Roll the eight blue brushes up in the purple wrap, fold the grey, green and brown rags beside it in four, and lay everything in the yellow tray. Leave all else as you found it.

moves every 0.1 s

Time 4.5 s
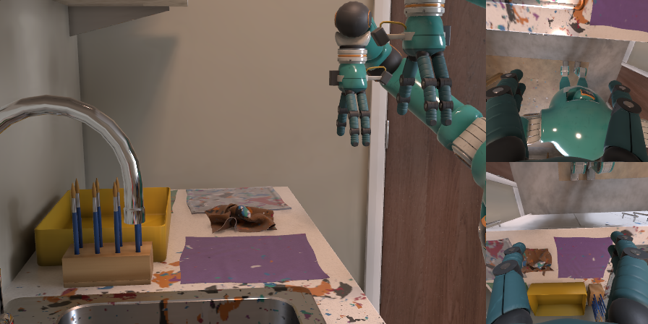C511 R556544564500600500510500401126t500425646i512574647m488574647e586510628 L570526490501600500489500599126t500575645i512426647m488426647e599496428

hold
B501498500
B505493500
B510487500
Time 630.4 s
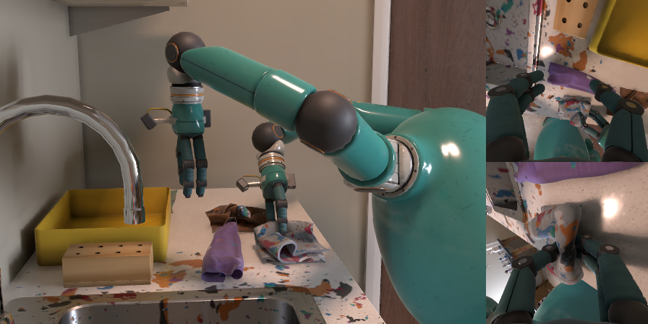C511 R518594554509574433491567573006t500487645i512510646m488511646e557544653 L475561518500600500471500596070t500544646i512457647m488457647e531528476

R499504509
hold
R500501501
hold
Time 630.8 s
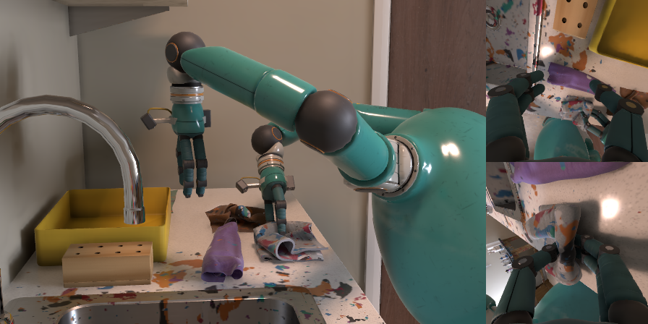C511 R518595557509573433491568573006t500487645i512510646m488511646e557546655 L475561518500600500471500596070t500544646i512457647m488457647e531528476

hold
hold
R500498498
R500496497t500506497i500497498m500496498
R500496496t500496500i500506500m500505500
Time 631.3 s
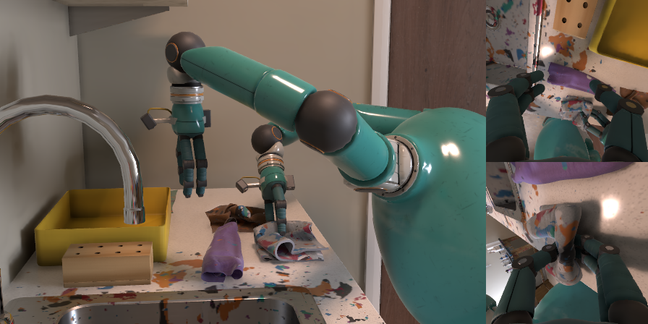C511 R518594556509573433491568573006t500487645i512510646m488511646e557545654 L475561518500600500471500596070t500544646i512457647m488457647e531528476

R500496496
R500496498t500487501i500514501m500514501
R500496500t500493501i500507501m500508501
R500496501t500489500i500511500m500511500
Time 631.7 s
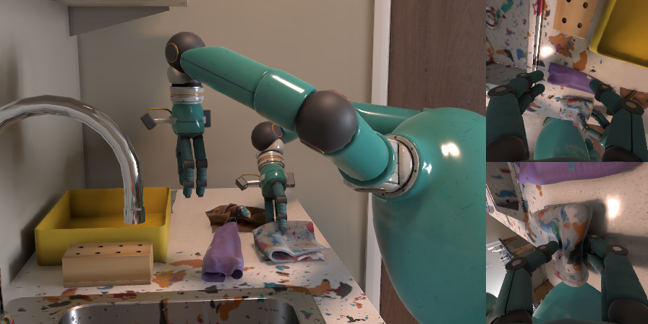C511 R518592555509573433491568573027t500477646i512521647m488522647e557545654 L475561518500600500471500596070t500544646i512457647m488457647e531528476

R500496502t500489500i500512500m500512500
R500497506m500510500
R499497510
R498496514m500502500e503496510
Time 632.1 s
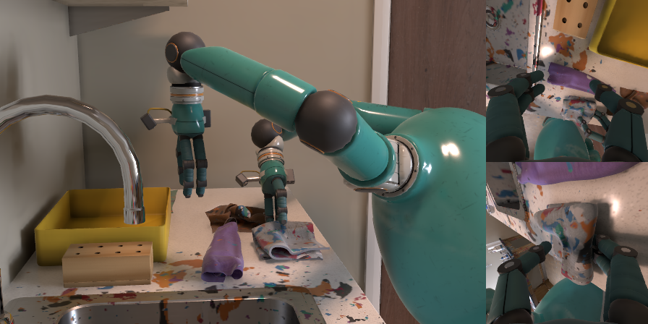C511 R518591558509573433491568573048t500467646i512532647m488533647e558544656 L475561518500600500471500596070t500544646i512457647m488457647e531528476

R498494515e503496510
R498489513e504493509
R498484512
R499480510
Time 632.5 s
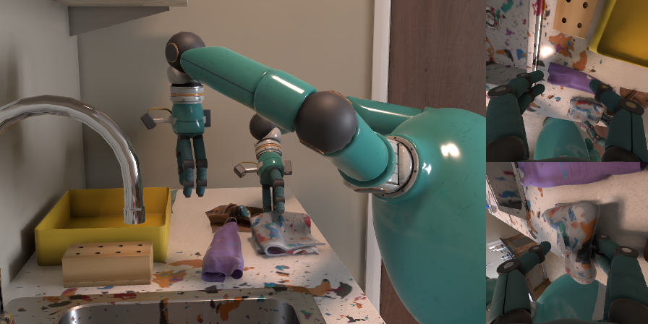C511 R517586564509573433491568573050t500466646i512533647m488533647e559541660 L475561518500600500471500596070t500544646i512457647m488457647e531528476

R499477506
R499482501503500500500
R499489496506500501500
R498491493508500501500
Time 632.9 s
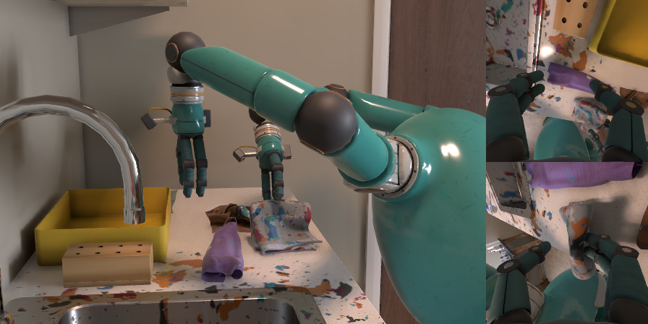C511 R516579565509576436490565576050t500466646i512533647m488533647e560535658 L475561518500600500471500596070t500544646i512457647m488457647e531528476

R498491492509500501500
R499491493508500501500
R499493494506500501500
R499496497504500501500
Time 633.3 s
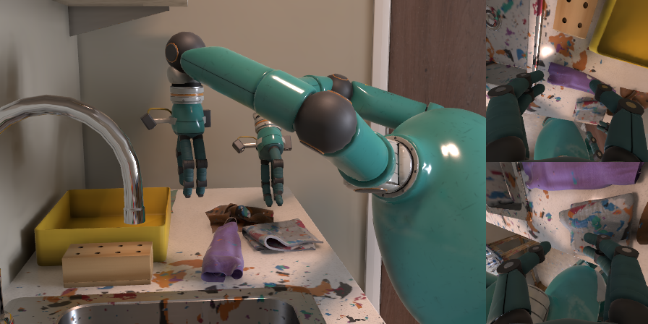C511 R516575562508583445490555583050t500466646i512533647m488533647e560529650 L475561518500600500471500596070t500544646i512457647m488457647e531528476

hold
hold
hold
hold
hold
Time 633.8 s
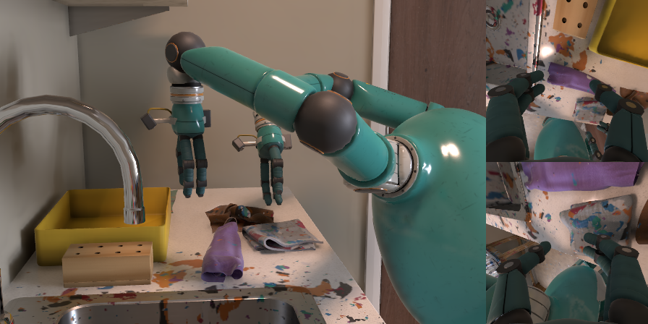C511 R516575562507584446489554583050t500466646i512533647m488533647e560528649 L475561518500600500471500596070t500544646i512457647m488457647e531528476

R499498508501495503500t500492500i500507500m500508500 L500500503500498500500
R499496516503489507500t500490500i500510500m500510500 L500500506500497500500
R498496519504487509500 L499500509500497500500
R498496518504487508500 L499501510500496500500
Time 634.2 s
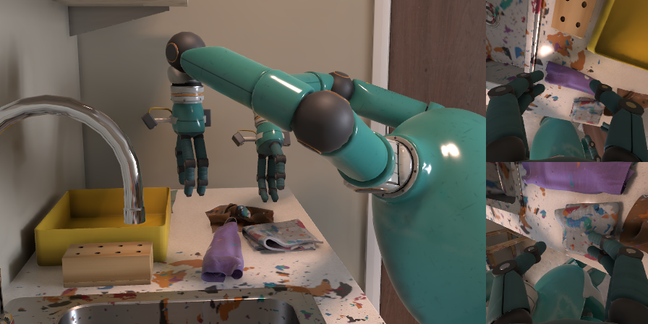C511 R515573567506587450474549583066t500458646i512541647m488541647e561527651 L475561520500600500467500594070t500544646i512457647m488457647e530528477

R498496517503486508500 L499501511500495500500
R499497517503486508500e503495506 L499501512500495500500
R499498517504486507500 L499501513500494500500e495494505
R499497517504486507500 L499500514500494500500e495494506
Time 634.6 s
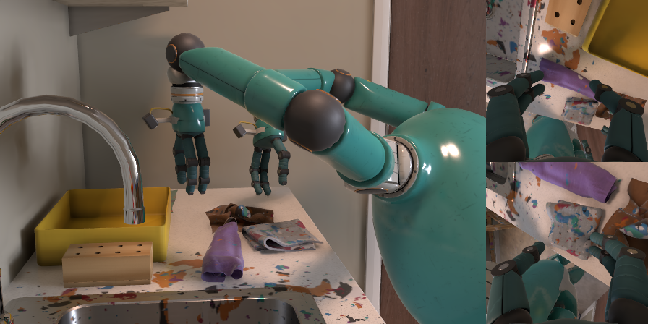C511 R515572575506590457452541577069t500457646i512543647m488543647e562526654 L474561526500600500459500591070t500544646i512457647m488457647e527527479

R498497517504486507500 L500500515500494500500
R498498517504486507500 L499501516500494500500
R498497516503485507500 L499501516501493500500
R499499516503485507500 L499501516500493500500
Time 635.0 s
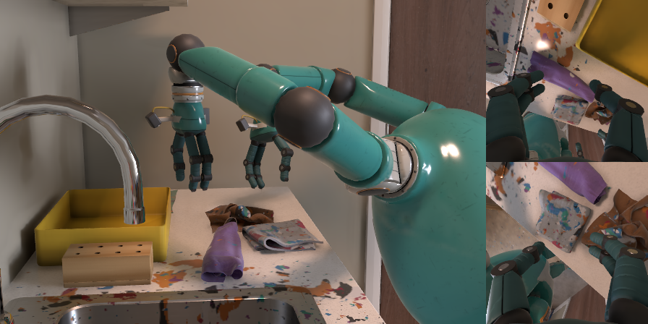C511 R514571583505593463432531566069t500457646i512543647m488543647e563526657 L474561532500600500451500587070t500544646i512457647m488457647e523527481

R499499516504485506500 L499501516500493500500
R499499515504485506500 L499501516500493500500
R499500515504484506500 L499501516500493500500
R499500515504484506500 L499501516500494500500
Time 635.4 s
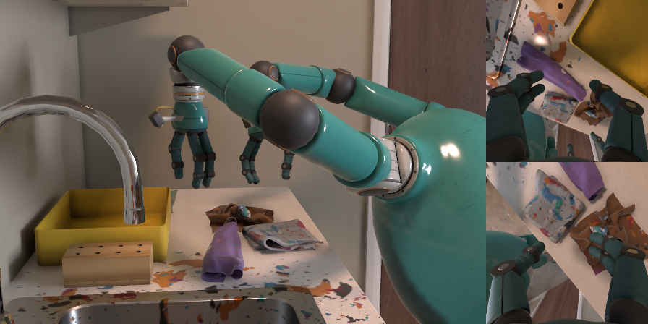C511 R513571590504595469415520549069t500457646i512543647m488543647e564526659 L473562539500600500442500581070t500544646i512457647m488457647e517528485

R499500515503484505500 L499501518501493500500
R499501515503484505500e503497505 L499502519501492500500
R499501515504483505500e503498505 L498503521501492500500
R499500515504483505500e502500505 L498503522500492501500
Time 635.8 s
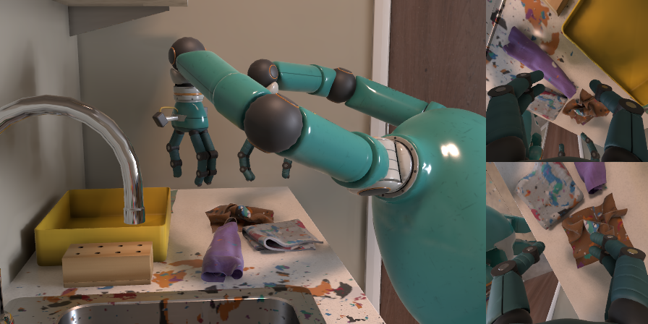C511 R513571596503597475404510527069t500457646i512543647m488543647e564526661 L473563548500600501433499574070t500544646i512457647m488457647e511530489

R499502515504483505500 L499503522500492501500
R499502516504483505500 L499503523501492501500
R500502515504482504500 L499504523501492501500
R500502515504482503500 L499504524501491501500
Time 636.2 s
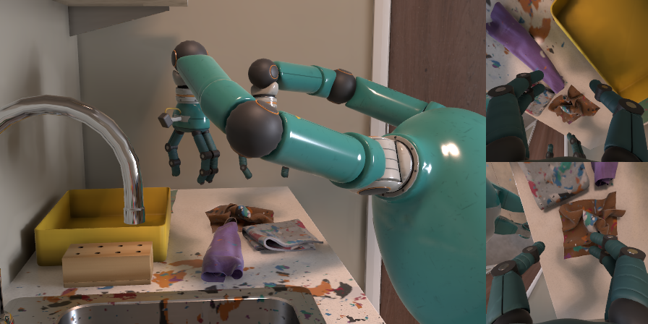C511 R513572603502598482400502501069t500457646i512543647m488543647e565526664 L472564558498600501424498565070t500544646i512457647m488457647e503533495

R499502515504482503500 L499503524501491501500
R499502514503482504500 L499503524501491501500
R500503514503482503500 L499504524501491501500e487504518
R500503513504482503500e502499504 L499505524501491501500
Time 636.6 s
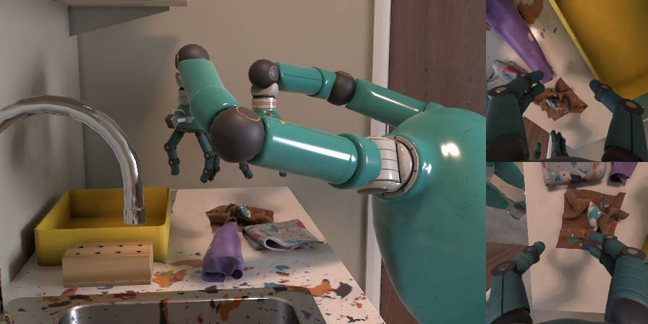C511 R512573610501599488403498474069t500457646i512543647m488543647e566528666 L472566568496600502416496554070t500544646i512457647m488457647e497536503

R499503513504482503500e502497503 L498504524501491501500
R499502512504482502500e502499503 L498504524501491501500
R500504512504482501500 L499505524501491501500
R500504511504483502500 L499505523501491501500
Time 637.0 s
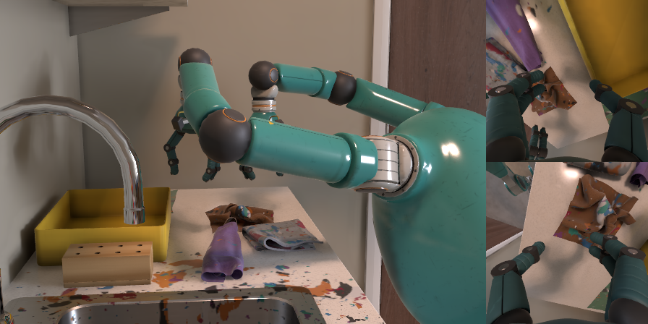C511 R512574616501600494414498448069t500457646i512543647m488543647e566528668 L471568579494600502409494541070t500544646i512457647m488457647e491538511

R500503509503483502500 L499505522501492501500
R500503509503483501500 L499505522501492501500
R499503508504483500500 L499505521501491501500e494501517
R499504507504484501500 L499505520500492501500e496496516
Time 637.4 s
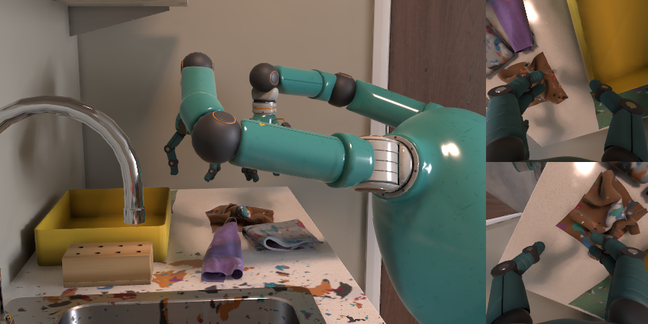C511 R512576620500600499431499428069t500457646i512543647m488543647e566529669 L470570589493600502405492529070t500544646i512457647m488457647e488540520

R500504506503484501500 L499506519500492502500e497495514
R500504507503484500500 L499507518501492502500e497498512
R500505506504484500500 L500510517501492502500
R499506506504485499500 L499512517500492502500
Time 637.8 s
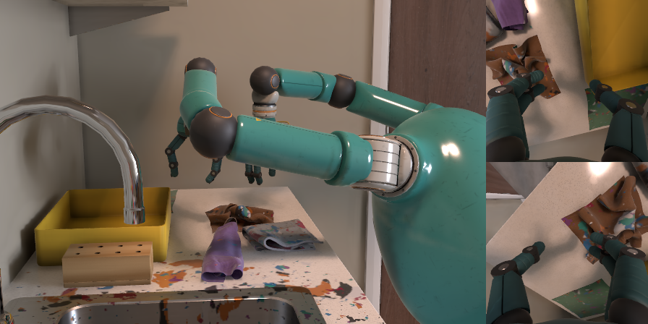C511 R512577623499600505451503413069t500457646i512543647m488543647e566530670 L470573597490599502402490517070t500544646i512457647m488457647e486539526

R499506506503485499500 L499512518500492502500
R500506505503485499500 L499512518500492502500
R500506505503485500500 L500512517500492502500
R500507505503485499500 L499512516501492502500
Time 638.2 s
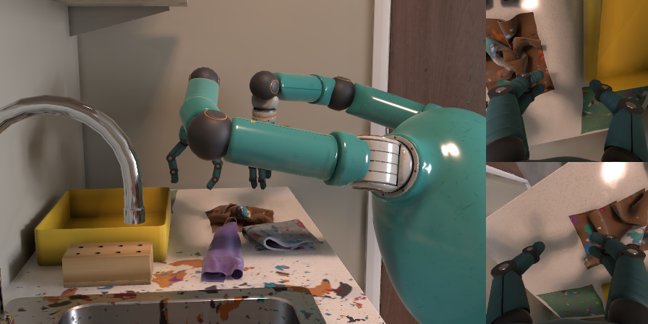C511 R512580625498600509472508404069t500457646i512543647m488543647e566532670 L469579605487599500401487505070t500544646i512457647m488457647e484541533

R500507505503485499500e501499501 L499512515501492502500
R499507504503485499500 L499512514500492502500
R500507503503486499500 L499510513500493502500
R500508502503486498500 L500508512500494501500
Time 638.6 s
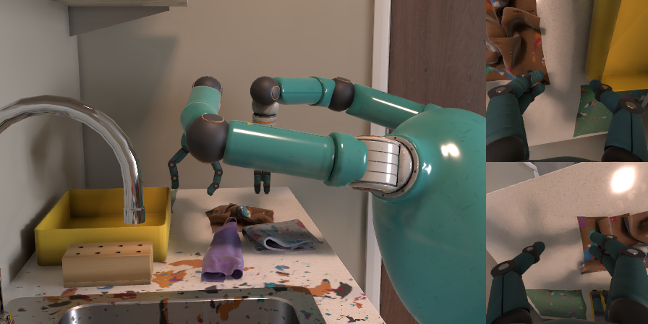C511 R511583627498599514494513401069t500457646i512543647m488543647e566532671 L468584611484599499402484493070t500544646i512457647m488457647e483543539

R500508502503486498500 L500508510500495501500
R500508502503487498500 L500506508500497501500
R500505501502492499500 L500503505500498501500
hold
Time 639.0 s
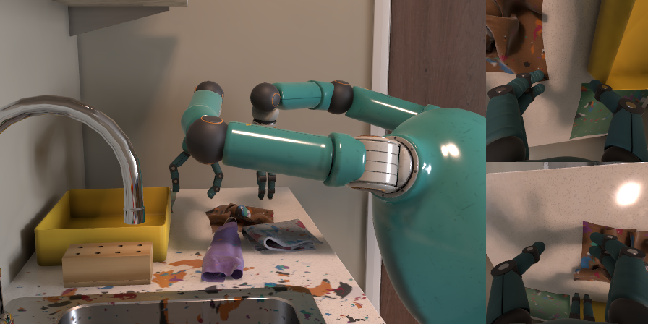C511 R511586628498598517512517402069t500457646i512543647m488543647e565534670 L468586614483598497402482487070t500544646i512457647m488457647e483545543

hold
hold
R500503501 L501504499
R499507502 L502509499
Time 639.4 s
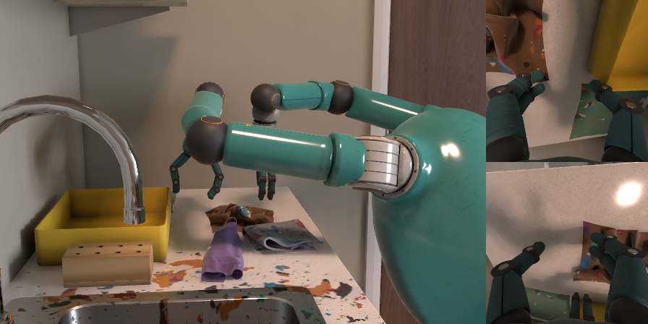C511 R511587628498598517512517402069t500457646i512543647m488543647e565534670 L469587614482598497402482487070t500544646i512457647m488457647e483545543

R499510502 L502512500
R499511502 L502513500
R499511502 L503514499
R499511502 L502513499
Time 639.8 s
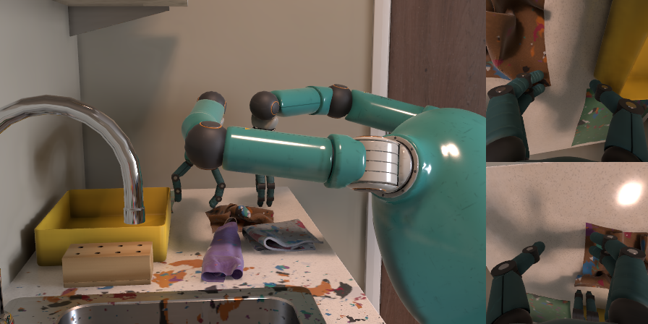C511 R511592629498598517512517402069t500457646i512543647m488543647e565537671 L470593614482598497402482487070t500544646i512457647m488457647e482547542

R500509501 L501511499
R500508500 L500509500
R500507500 L500507500
R500506500 L500506500
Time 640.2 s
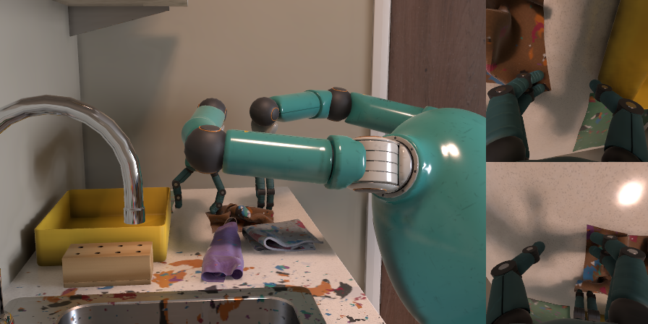C511 R511595630498598517512517402069t500457646i512543647m488543647e565539672 L470597614482598497402482487070t500544646i512457647m488457647e482549542

hold
R500501499
hold
R500500500
hold
R500501501 L500501500
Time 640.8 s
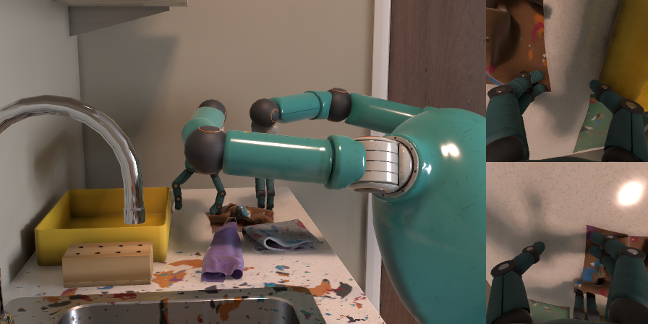C511 R511596629498598517512517402069t500457646i512543647m488543647e565540672 L470597614482598497402482487070t500544646i512457647m488457647e482549542

L500502500
R500502500 L500502500
R500502500 L500502500
R500503500 L499503500
R500503501 L499502501
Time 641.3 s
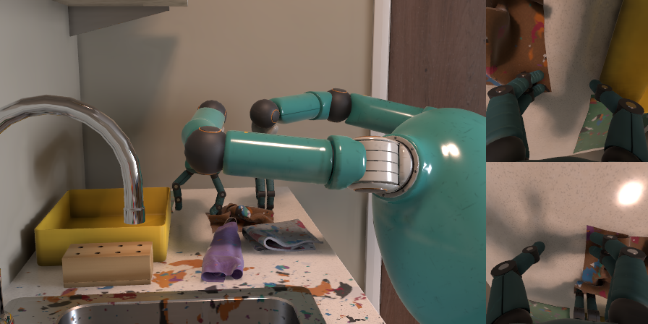C511 R511597629497599517512517402069t500457646i512542647m488542647e565540672 L470598614483598498402482487070t500544646i512457646m488457647e482550542

R501502505 L499502504500500500500
R502502509i500501500m500501500 L498502508
R503501512 L498502510
R503501512 L498502510
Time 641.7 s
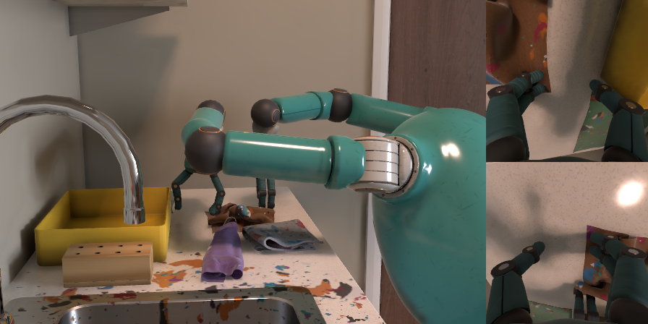C511 R512597632498599517512517402069t500457646i512543647m488543647e566540675 L469598616483599498402483487070t500544646i512457646m488457646e482550544

R503501511 L497502510
R502501511 L497502510
R502501511 L498502510
R503500511500499500500 L498502510
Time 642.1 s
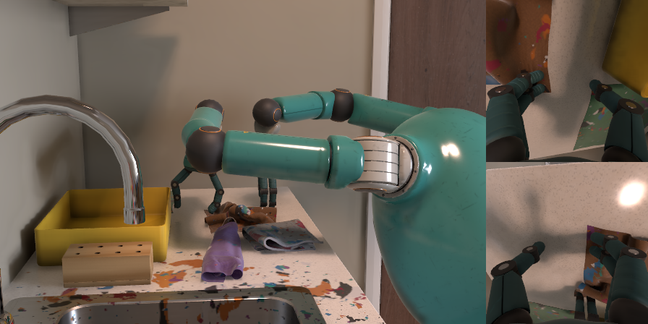C511 R513597637498599517512517402070t500457646i512543647m488543647e568540678 L468598621483599498402483487070t500544646i512457646m488457646e482550548

R503500511 L498502510
R502500511 L498502510
R502500511i500499500 L497502510i500499501
R503501510 L497502510
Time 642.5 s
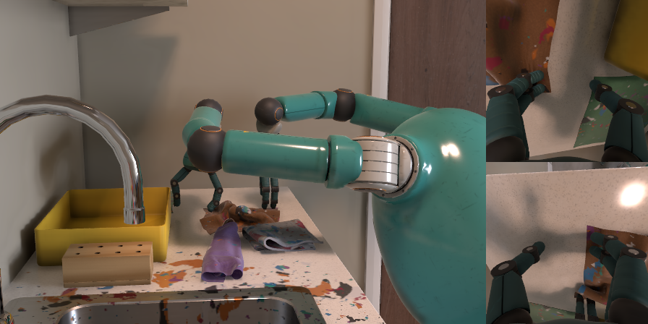C511 R514596642497599517513517402069t500457646i512543647m488543647e570541682 L467598625483599498402483487070t500544646i512457647m488457646e482551553

R502500509 L497502509m500499500
R501500509 L496502508
R501501509 L495502508
R501501509 L495502508
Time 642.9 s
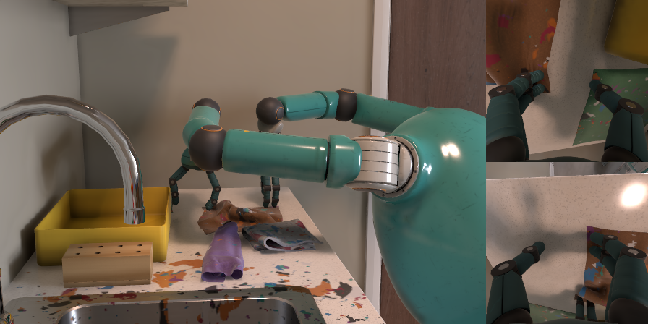C511 R515597646497599517513517402069t500457646i512543647m488543647e572541685 L466598628483599498402483487070t500544646i512457647m488457646e483551556

R501500510 L495502509
R500500509 L495502509i500498500
R500501509 L496502508
R501501509 L496502508
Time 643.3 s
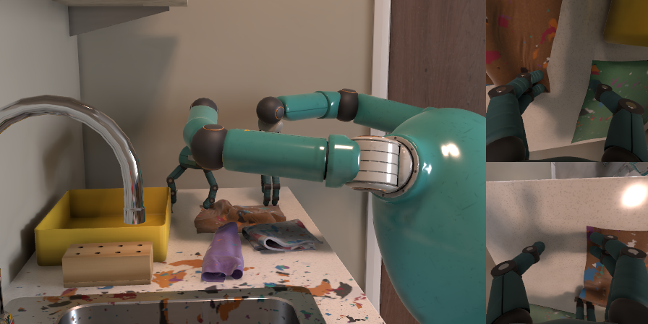C511 R515597650497599517513517402069t500457646i512543647m488543647e574541687 L464598632483599498402483487070t500544646i512457647m488457646e483551560

R501501509 L495502508i500499500
R501501509 L495502508
R501501509 L495502508
R501501510 L495502508m500501501
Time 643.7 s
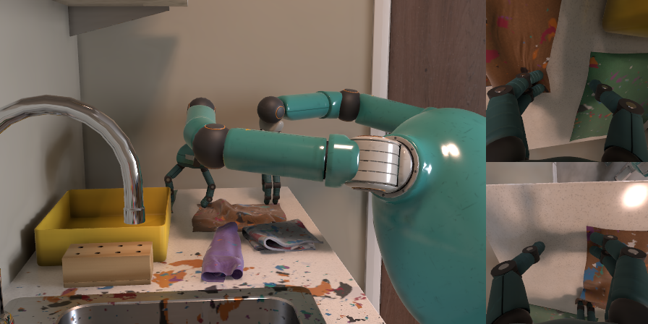C511 R516597653497599517513517402069t500457646i512543647m488543647e576542689 L462598635483599498402483487071t500544646i512456647m488456646e484551564

R500501510 L495501509
R500501509i500501500m500499500 L495501509
R501501509 L495502508
R501500509 L495502508i500501500
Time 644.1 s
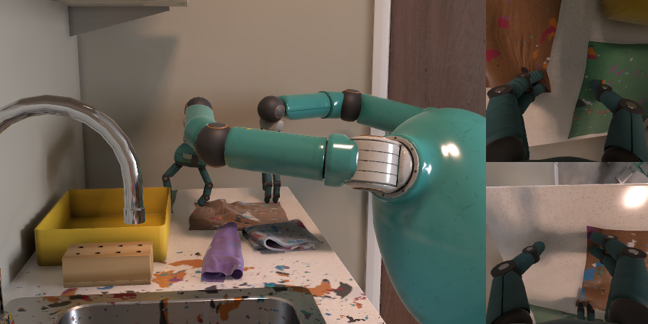C511 R516597657498599517513517402069t500457646i512543646m488543646e578542691 L460598638483599498402483487070t500544646i512456647m488457647e485551568

R501500509 L495502508
R500501509 L496502508
R501501509 L496502508m500499500
R501501510i500499500 L495502509
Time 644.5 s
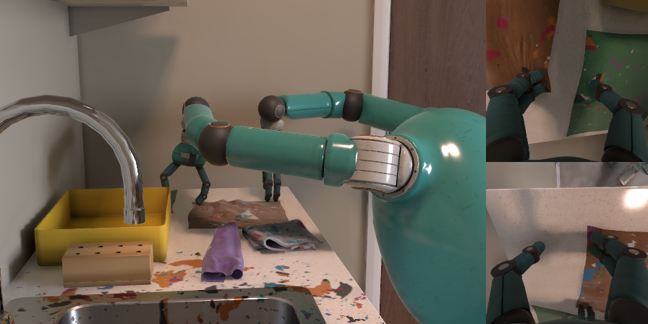C511 R517597661497599517513517402069t500457646i512544646m488543646e580542693 L458598641483599498402483487070t500544646i512457647m488458647e487551571

R501501510 L495502509m500499499
R500501509 L495502508
R500501505 L497501505
hold
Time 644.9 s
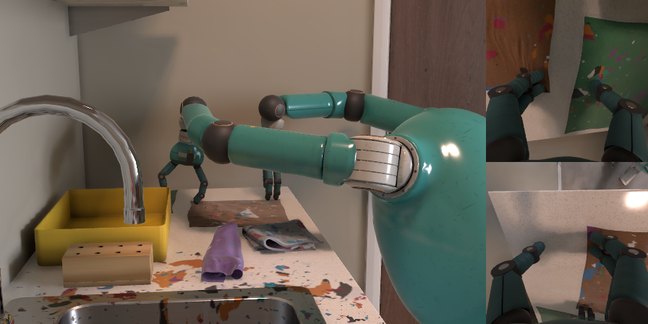C511 R517597665497599517513517402069t500457646i512543646m488543646e581542695 L457598644483599498402483487070t500544646i512457646m488456646e488551575

Rm500500501
hold
R500500500i500500501 Li500499500
R500498500m500501500 L500498500500502500500m500501501
R500495500 L500495499500505500500
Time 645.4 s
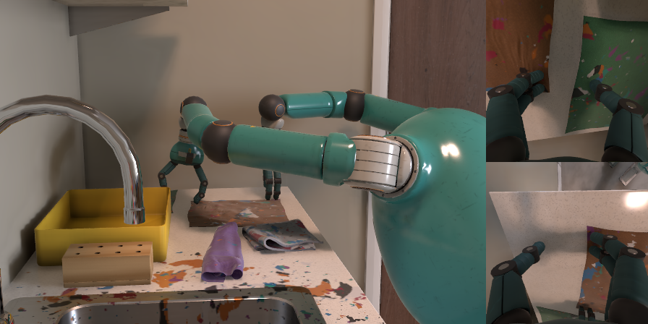C511 R517596665498599517513517402069t500457646i512543647m488543647e581542695 L457597644483599498402483490070t500544646i512457646m488457647e488551575

R500491499 L500492499500507500500
R500489499i500500499 L501490499500508500500
R500489499499500500500 L501489499500508499500
R500489498t500504500i500496500m500496500 L501489498500509499500t500496500i500504500m500504500
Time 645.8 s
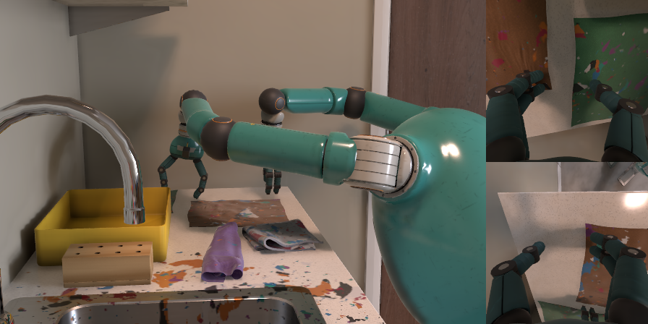C511 R517591664498599516513516402069t500457646i512543646m488543647e581540694 L457593644484599500401484501070t500544646i512457646m488457647e488549574

R500490495499500499500t500505500i500495500m500495500 L503489497500511499500t500495500i500505500m500505500
R500490491499500499500i500495500 L505490495500513499500t500495500i500505500
R500490488498500500500t500504500i500495500m500495500 L506490493499514498500t500496500i500505500m500505500
R501489485498500500500i500498500m500498500 L507489492499515497500t500496500
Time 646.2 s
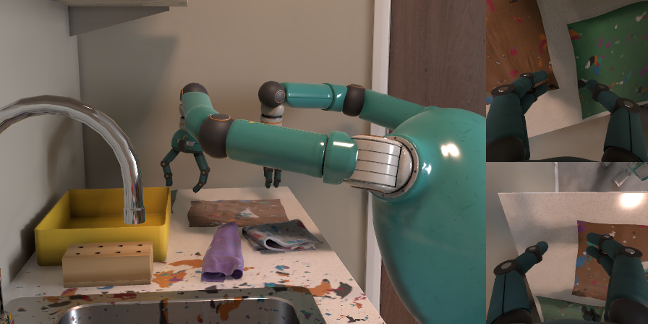C511 R517587660498599514513514402058t500462646i512537647m488538647e580538693 L459588641486599503403486521058t500538646i512463647m488463647e487547570

R501489484498500499500t500507499i500495499m500495499 L508488491499516498500t500498500
R500489483498500500500t500502500i500498500m500498500 L508489490499516498500t500495499i500504500m500504499
R500489482497500500500t500499500i500499500m500499500 L508489489499517497500t500500499i500501500m500500499
R501489481497500499500i500501500 L509489490498517497500t500501500m500499500
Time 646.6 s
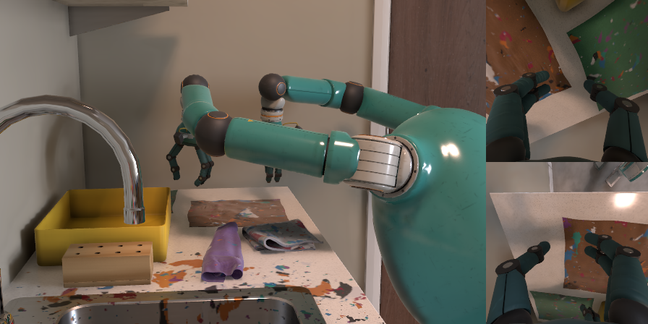C511 R518582652499599510513510401053t500464646i512535646m488535647e578536690 L463583637491599504412490545053t500535645i512465647m488466646e485545565

R501490481497500499500i500501500 L510490490498517498500i500499500
R500491481e495491491 L510491489499518498500
R500491481498500500500 L509491489499517498500
R500492482497500500500 L509492490498517498500e500492490
